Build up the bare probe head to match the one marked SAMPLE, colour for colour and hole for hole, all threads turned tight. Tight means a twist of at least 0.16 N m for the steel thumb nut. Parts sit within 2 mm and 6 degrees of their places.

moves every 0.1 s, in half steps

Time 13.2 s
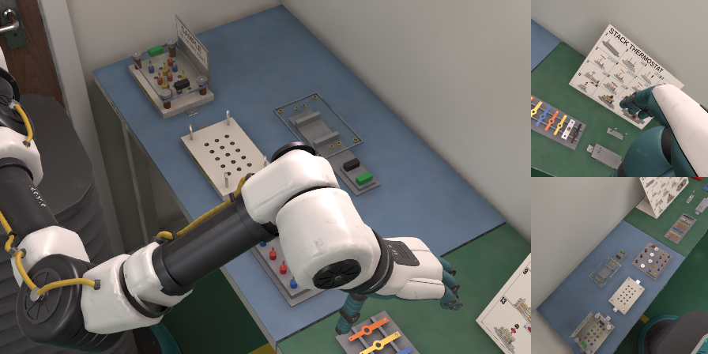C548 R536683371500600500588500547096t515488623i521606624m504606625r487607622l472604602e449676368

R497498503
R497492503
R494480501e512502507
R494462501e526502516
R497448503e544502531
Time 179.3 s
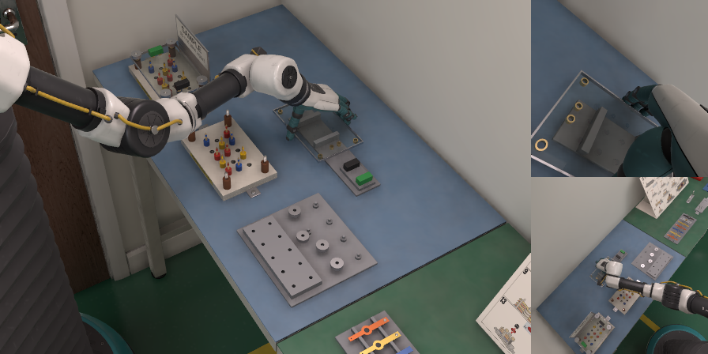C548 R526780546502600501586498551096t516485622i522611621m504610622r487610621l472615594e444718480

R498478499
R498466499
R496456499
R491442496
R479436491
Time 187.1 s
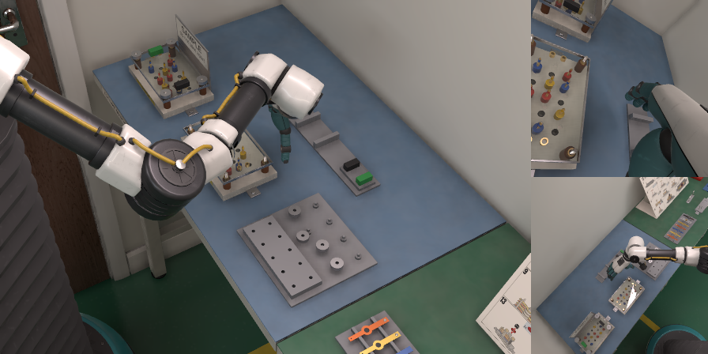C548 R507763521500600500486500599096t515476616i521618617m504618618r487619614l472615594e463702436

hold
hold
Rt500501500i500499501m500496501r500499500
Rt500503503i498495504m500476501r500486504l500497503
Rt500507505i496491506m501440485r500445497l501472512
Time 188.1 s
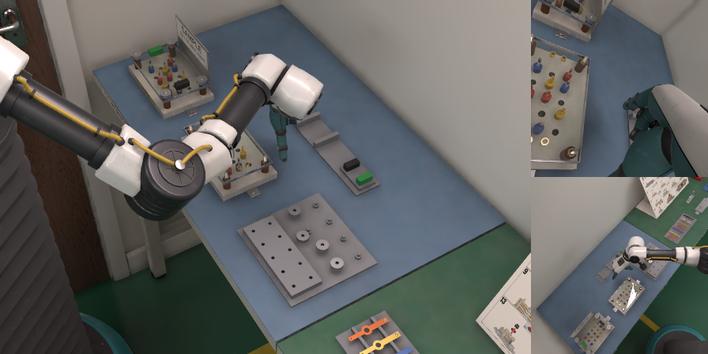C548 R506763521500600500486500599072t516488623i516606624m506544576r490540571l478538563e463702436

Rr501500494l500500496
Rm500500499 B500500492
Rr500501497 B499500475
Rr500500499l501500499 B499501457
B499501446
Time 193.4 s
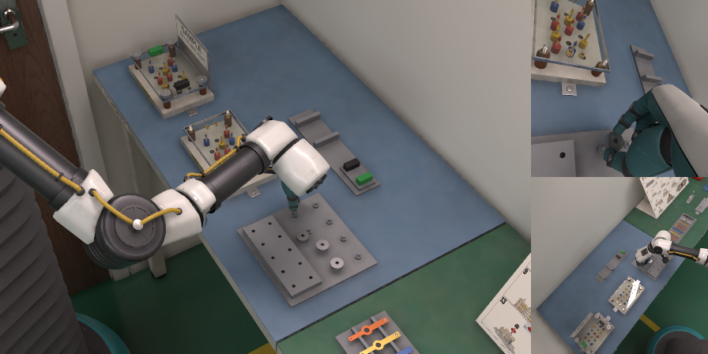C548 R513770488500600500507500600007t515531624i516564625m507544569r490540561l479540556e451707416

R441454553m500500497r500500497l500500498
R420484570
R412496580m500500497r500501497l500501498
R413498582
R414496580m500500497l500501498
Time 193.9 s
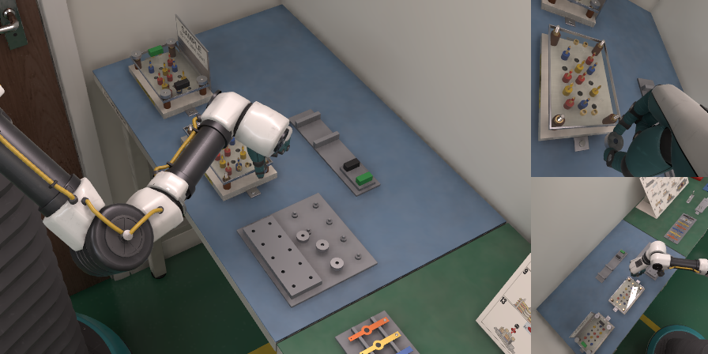C548 R498765502500600500507500600008t515531624i515564626m507544565r490540558l479540553e444715419

R414496580
R414496578m500501498r499501499l500501499
R416498577
R414498580
R416498577t500511497r500502499
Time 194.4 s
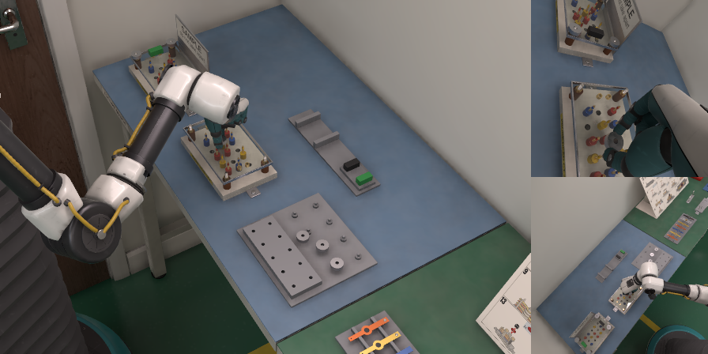C548 R475765523500600500507500600008t515531624i515564626m507545562r490542556l478542551e426731438

R419498573
R429500564
R449508545
R469510526
R486506511
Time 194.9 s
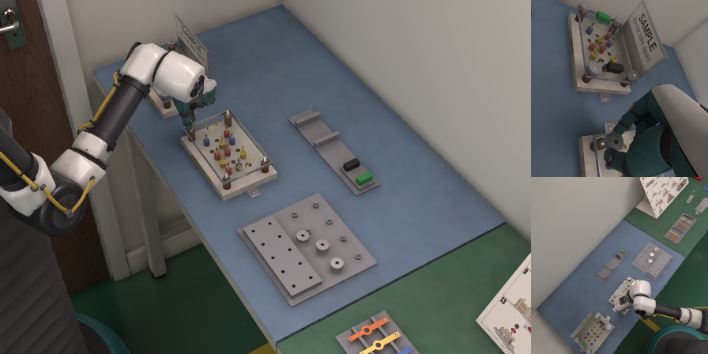C548 R460766536500600499507501600008t515531624i515564626m507545562r490543556l478542551e410736455

hold
hold
hold
R498498500
R498502500
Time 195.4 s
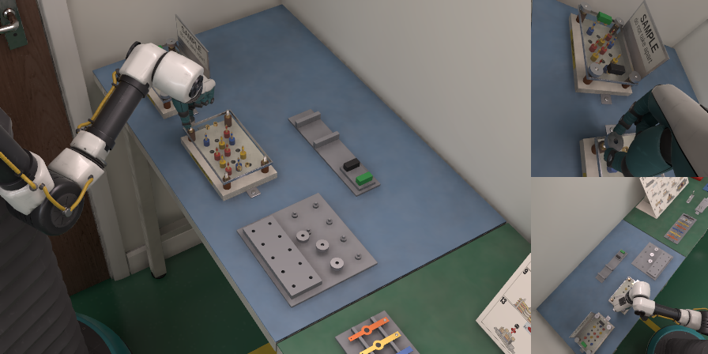C548 R460767537500600500507500600008t515531624i515564626m507545562r490543556l478542551e409736456

R500506500
R500508500
R500510500
R498510500
R496508501
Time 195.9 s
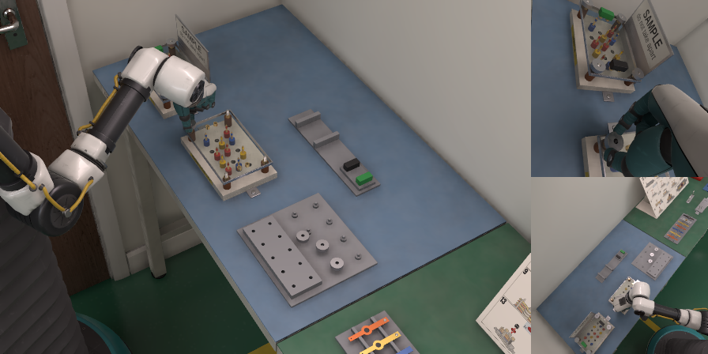C548 R460769537500600500507500600008t515531624i515564626m507545562r490543556l478542551e409736455

R496504501
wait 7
Rt500506498i501494498
Rt501500500i500499500
Rt500498500i500502500
R498498499t500496500i500504500
Rt500492500i500507500m500500502r500499502l500499501
R498498500m500499506r500496503l500500503
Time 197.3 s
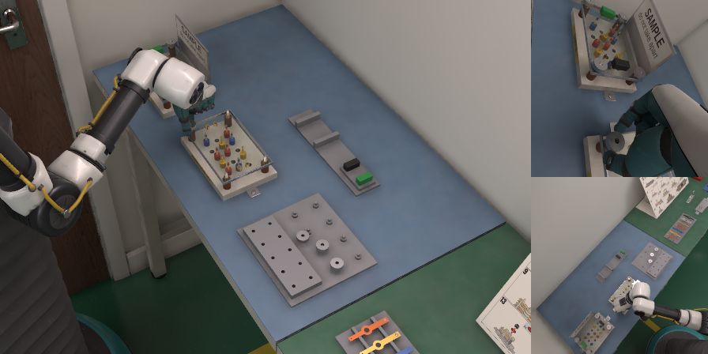C548 R460770537500600500507500600015t515527624i515568626m507545563r490543556l478542551e409737455

Rt500496500i500503500r500499505l500499503
Rm500500506r500499503l501497504
R498498499i500499500m499500506r500501505l501498505
R496498493r500499505l500500503
R495498489m500499504l500501503
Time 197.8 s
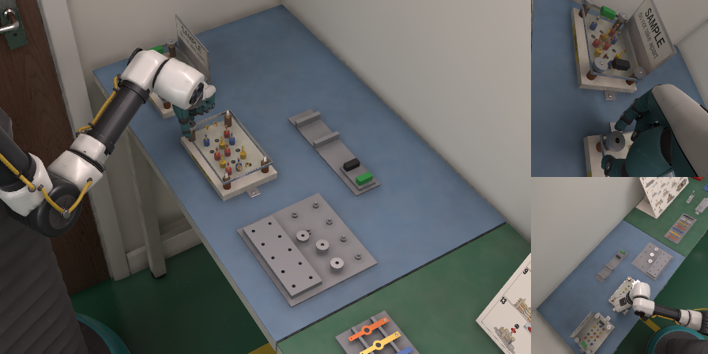C548 R460770536500600500507500600020t515523624i515571626m506544572r490541563l478539558e409737455

R497498486m500500502r500500502l500500502
R497498486r500500501
R497498486r500500501
R497498486500500500500i500496499
R501498487i500493499l501500500
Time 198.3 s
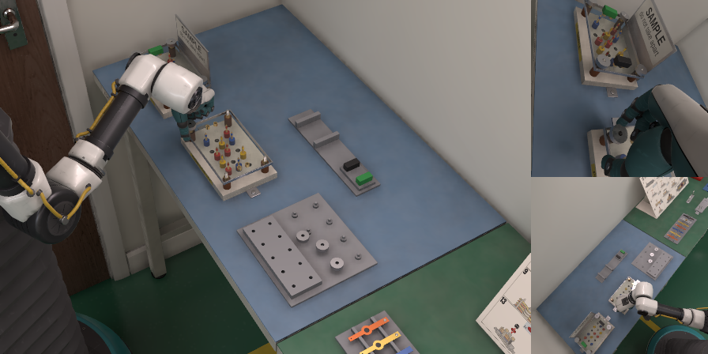C548 R460770534500600500507500600022t515523624i514577626m506544574r490540566l478539559e409737451

R505498488
R510498489i501489498
R512500489i501487498
R509500488i501485498
R505498485i502484497
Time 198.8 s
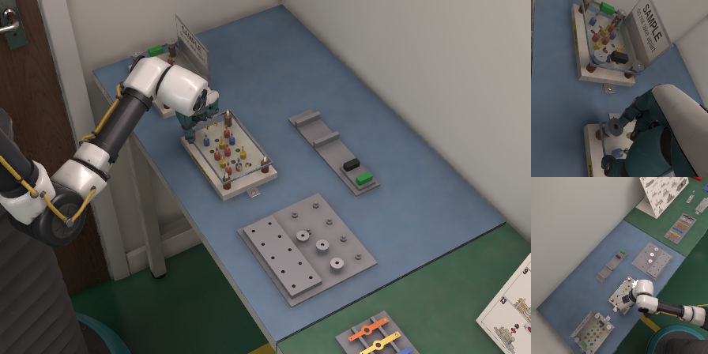C548 R462770532500600501507499600023t515523624i514577626m506544574r490540566l479539559e412737449

R500498484i502483497
R496498482i503483497
R490498484i503484497
R489496486i502492499
R488498491i501498500
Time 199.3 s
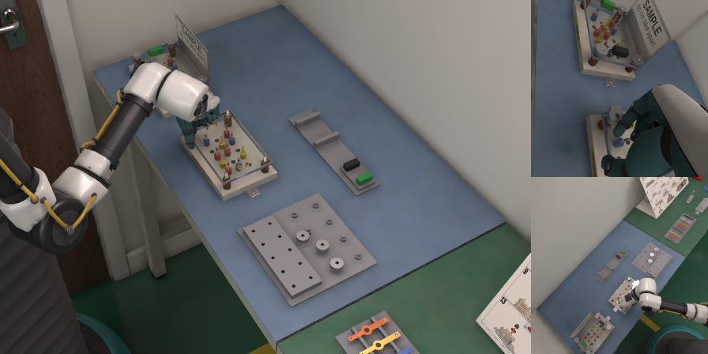C548 R462770529500600500507500600014t515523624i517560623m506544574r490540566l479539559e412737445

R490498494i499508502
R488498495i498509502
R487498499i498508502
R484498502i499508502
R482498504i499508501
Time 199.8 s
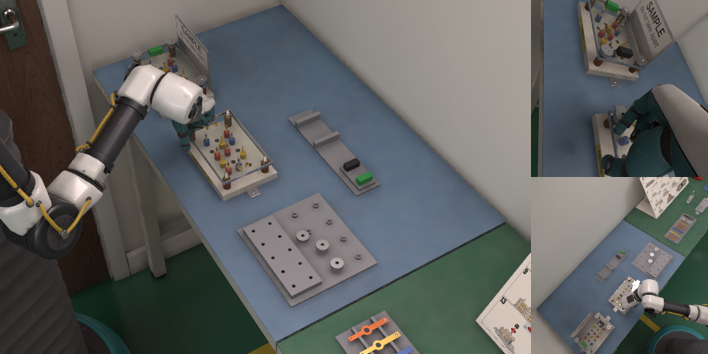C548 R460770527500600500507500600016t515523624i515565625m506544574r490540566l479539559e410737444

R483498506i499508501
R484498510i499509501
R486498511i500509501
R489498513i500509501
R493500516i499509501
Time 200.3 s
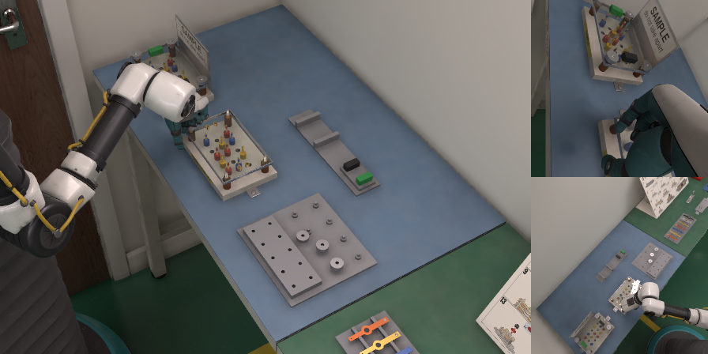C548 R457770528500600500507500600018t515523624i516568625m506544574r490540566l479539559e407738446

R496500517i499509501
R502498518
R506498517
R510498516i498507500
R511498512
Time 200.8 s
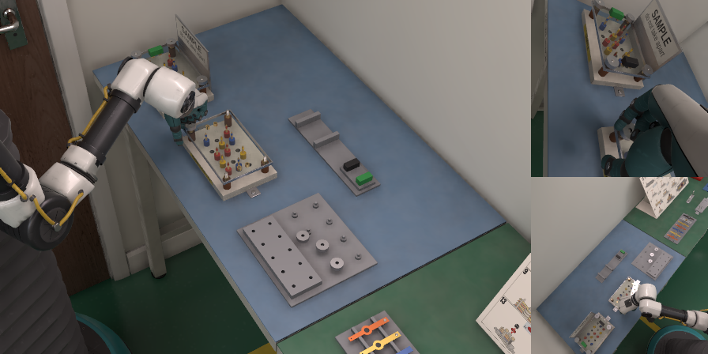C548 R456770531500600500506500600020t515523624i516571626m506544574r490540566l479539559e406738449

R516496508
R520496506i497504500
R519496504i497499500
R516498498i498495499
R513498495i499492499
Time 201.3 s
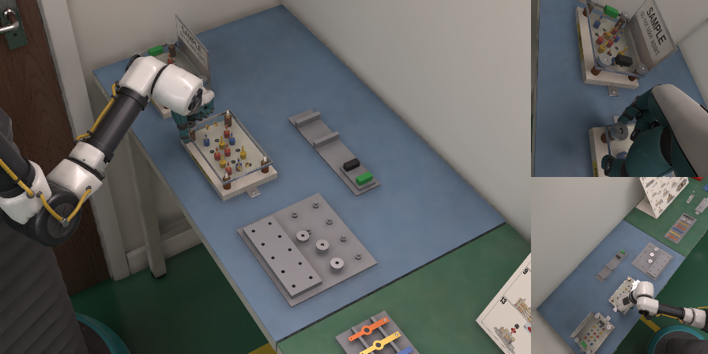C548 R460770533500600500506500600024t515523624i513581626m506544574r490540566l479539559e410737450

R511498493i500490499
R508496492i501488499
R505496488i501487499
R505498486i502485499
R500498484i502484498
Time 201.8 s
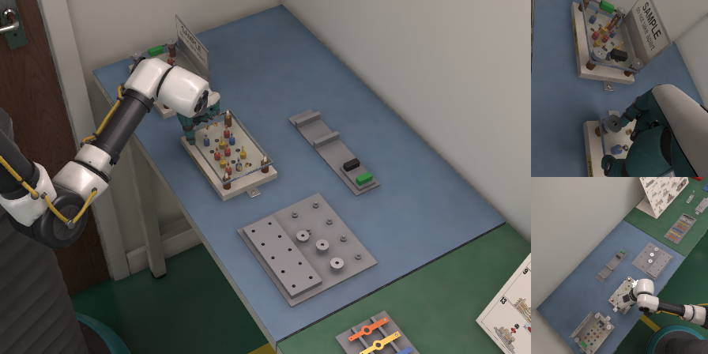C548 R463770531500600500507500600023t515523624i513578626m506544574r490540566l479539559e412736448

R496498482i502483498
R490498484i502485497
R487498489i502490498
R486498493
R486496495i499506502
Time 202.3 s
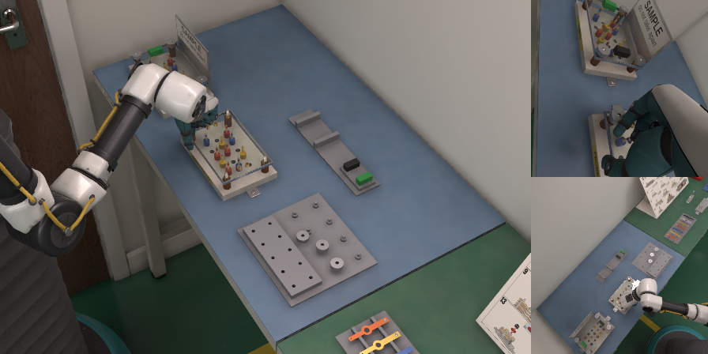C548 R462770528500600500507500600014t515523624i516561623m506544574r490540566l479539559e412737445

R489498496i499509502
R487498499
R486498501i499507501
R483498506i499507501
R483498508i499507501
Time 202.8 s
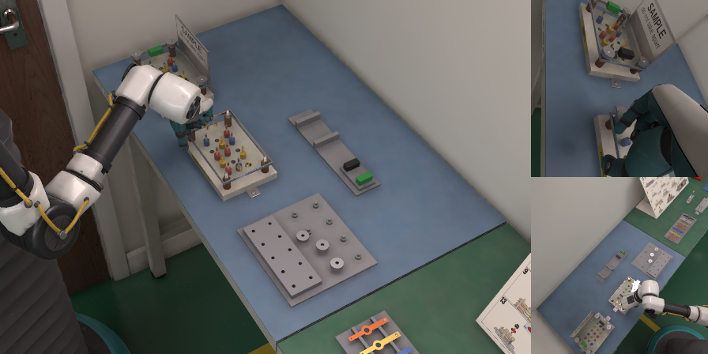C548 R459770527500600500507500600017t515523624i515566625m506544574r490540566l479539559e409737444

R484498510i500508501
R488498511i500508501
R491500514i499508501
R495500515i499508501
R498498517i499509501
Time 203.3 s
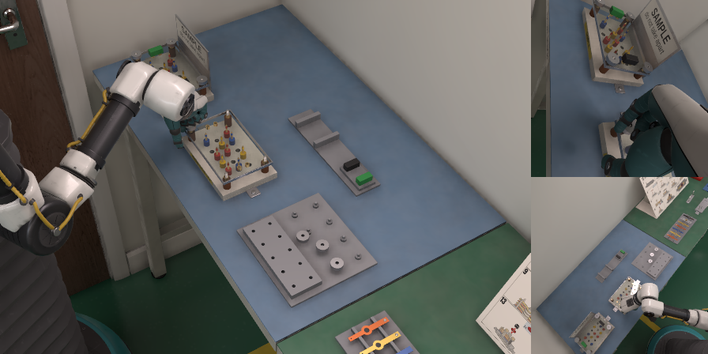C548 R457770529500600500507500600018t515523624i516568625m506544574r490540566l479539559e406738447

R504498518
R508498517i498510501
R512498516
R515498511
R518496506
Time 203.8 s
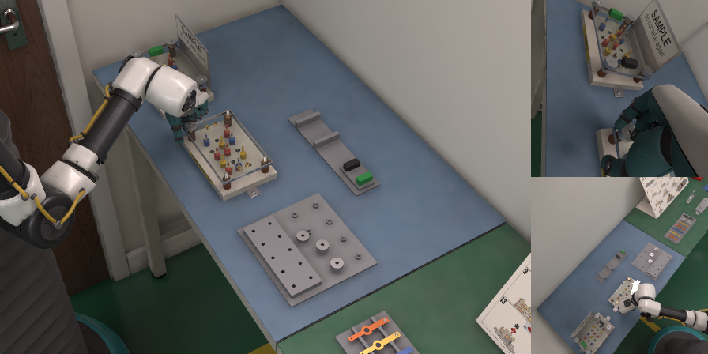C548 R457770532499600500506500600020t515523624i516573626m506544574r490540566l479539559e407737450

R519496504i497502500
R518498500i497497499
R516498498i498493499
R513498495i499491499
R508496492i501489499
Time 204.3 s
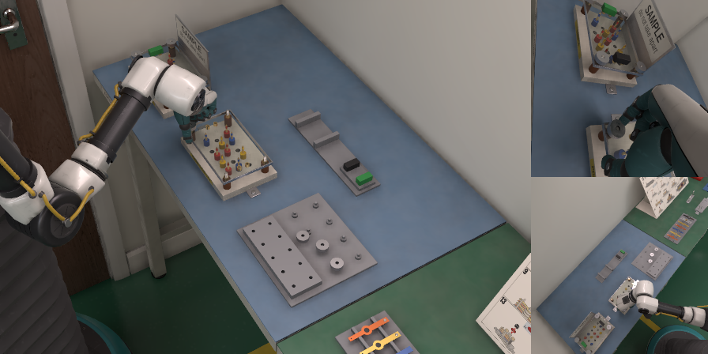C548 R461770532500600500507500600024t515523624i513580626m506544574r490540566l479539559e411737450

R505496488i501488499
R505498486i501487499
R503498485i502485498
R498498484i502484498
R492498483i502484498
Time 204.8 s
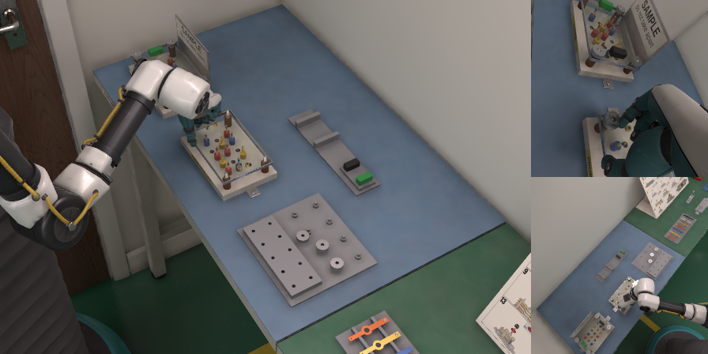C548 R463770530500600500507500600022t515523624i513576626m506544574r490540566l479539559e413736447

R489498486i502485498
R485498489i502491498
R486498493i501497499
R487496497i499506501
R487496499i499509502
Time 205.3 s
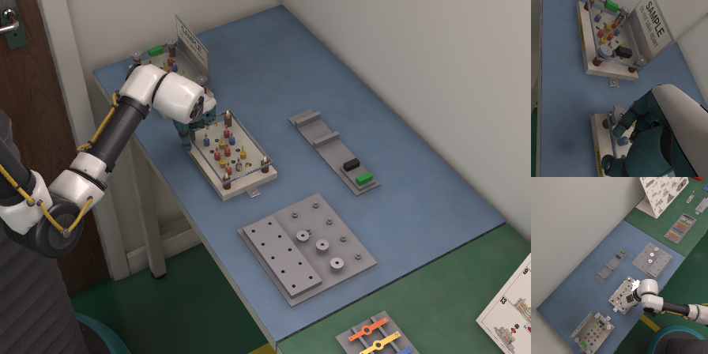C548 R461770527500600500507500600015t515523624i516561623m506544574r490540566l479539559e411737444

R486498501i499509502
R486498503
R485498506i499506501
R483498508i499506501
R486500510i499507501
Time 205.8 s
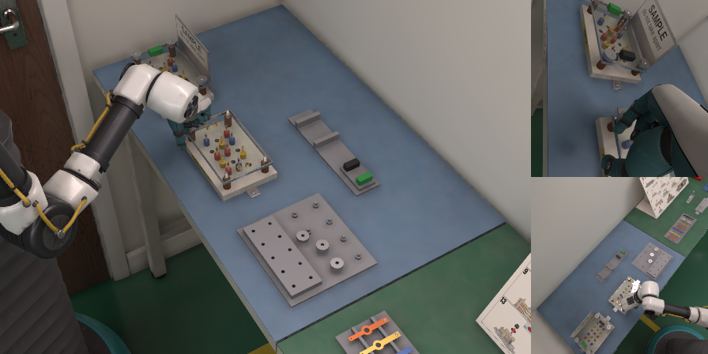C548 R458770528500600500507500600017t515523624i515567625m506544574r490540566l479539559e408737445

R489500513i499507501
R493500514i499508501
R496498517
R502498516i499509501
R506498517i499510501
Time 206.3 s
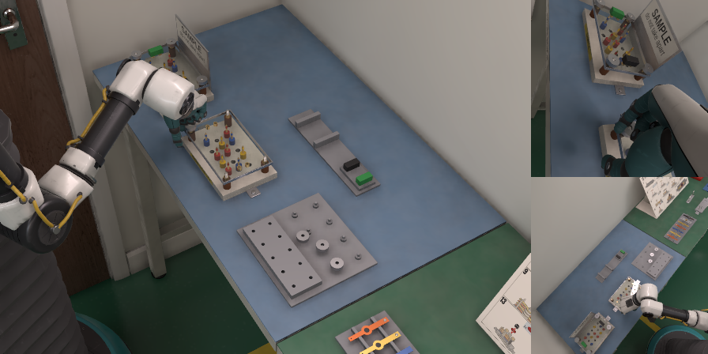C548 R456770530500600500507500600017t515523624i516567625m506544574r490540566l479539559e406738448

R510498516i499510501
R513498513i498510501
R516498508
R520496506
R521496501
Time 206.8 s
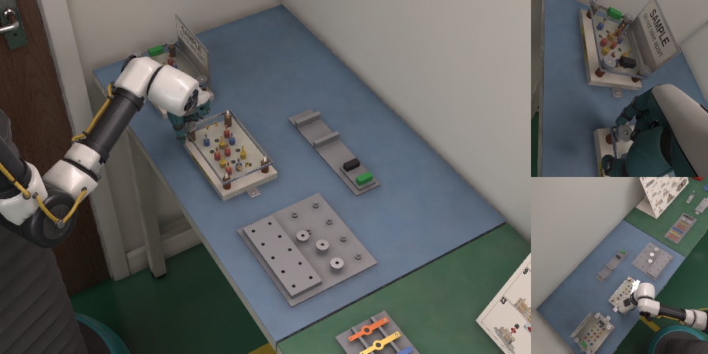C548 R458770532499600500506500600023t515523624i516578626m506544574r490540566l479539559e408737450

R518498500i498497499
R514498497i498493499
R511498493i499491499
R508496490i500489499
R507496488i501488499
